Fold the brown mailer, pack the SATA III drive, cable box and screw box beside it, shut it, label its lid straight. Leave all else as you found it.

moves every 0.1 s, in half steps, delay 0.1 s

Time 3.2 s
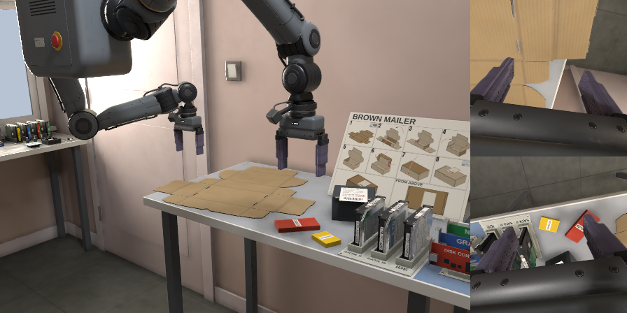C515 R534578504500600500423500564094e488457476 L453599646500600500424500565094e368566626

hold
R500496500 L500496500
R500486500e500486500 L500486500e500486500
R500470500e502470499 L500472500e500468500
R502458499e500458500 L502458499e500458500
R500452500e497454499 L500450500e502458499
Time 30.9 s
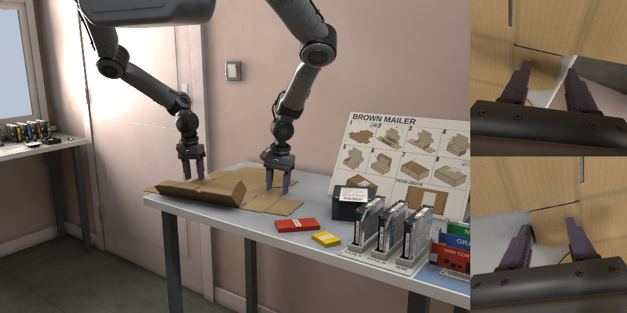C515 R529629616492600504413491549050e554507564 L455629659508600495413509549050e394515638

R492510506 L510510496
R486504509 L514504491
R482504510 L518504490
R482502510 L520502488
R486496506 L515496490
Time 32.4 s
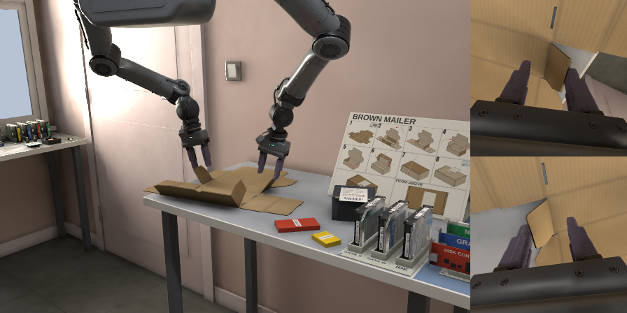C515 R521614622477596513416474548051e562502559 L464614654523597488416526547051e387513639

R437502523518500534500 L551502461482502466500e500512489
R444520515516500529500 L546520461484502471500
R454534511513500524500 L539532465487500476500
R465544505507500518500 L529544472490498482500
R469550504506500514500 L521550475493500487500
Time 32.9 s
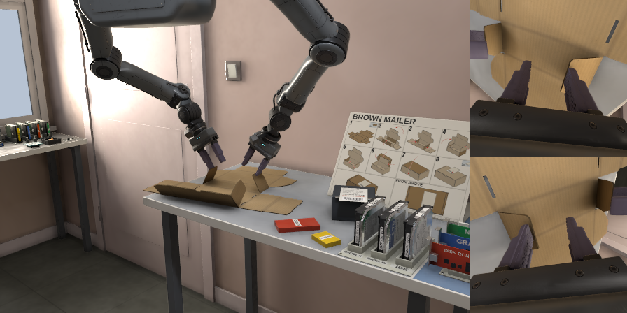C515 R507616629453584526427446542050e558508557 L478616646546584473426554541050e390517635

R466534518 L532536481497500489500
R479536516 L527534489
R486524506 L513524493500500500500
R494510500 L503508497
R500502500
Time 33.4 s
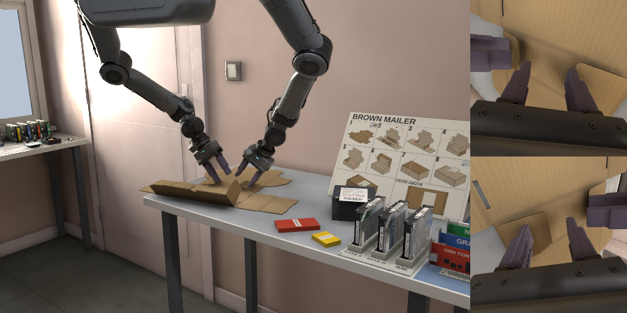C515 R501623632450582528429443540050e549513560 L483623642550582472429557540050e397520632

hold
hold
hold
R500502500
R501502501
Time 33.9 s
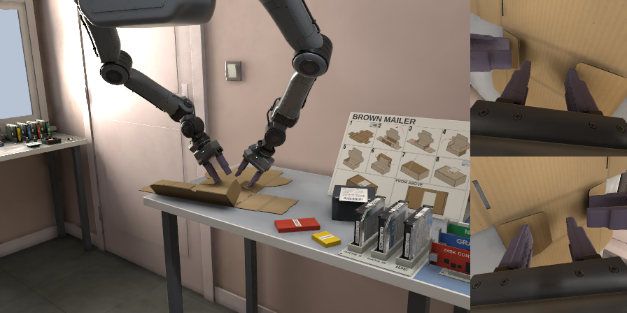C515 R501623632450582528429443540050e549513560 L483623643550582472429557540050e397520632

hold
hold
hold
R506486500493498487500 L478488512507498513500
R513472498485498472500e520468525 L457472525515498528500
R517468497484498468500 L450468532518498531500
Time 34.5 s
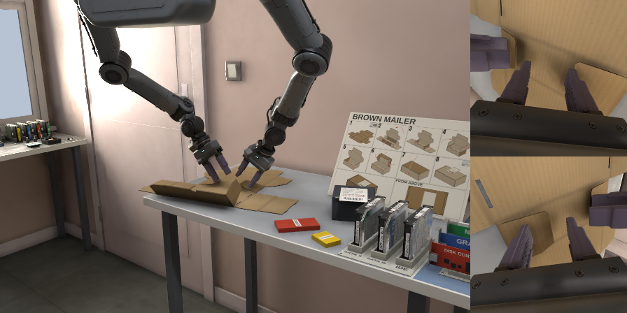C515 R502621632455586524425449542050e551510563 L480621644544586476424551542050e393518634

R524474490482498469500 L451474531518500531500
R532484481481500468500 L448484525516500532500
R535486481484498471500 L450490524515500531500
R522474483491484480500 L459492500510500518500e488488510
R510462484497470489500 L471494470
